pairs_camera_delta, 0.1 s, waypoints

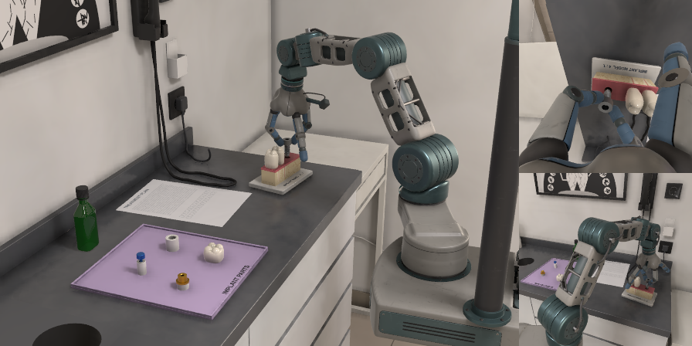R 78 -92 2060, -5 85 52, -95 13 -30, 18, tips 0 -17 157, 118 0 143, 0 20 157, -120 0 141. Camera 837, -1 -92 -39

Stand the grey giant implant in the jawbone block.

position x=-1 y=+1 z=+0 rotation rx=-0.3 ry=+0.0 rz=-0.1 grip=-15 thumb thumb_x=+0 thumb_y=+7 thumb_z=-3 middle middle_x=+0 middle_y=-12 middle_z=-6 ring ring_x=+0 ring_y=+0 ring_z=+0
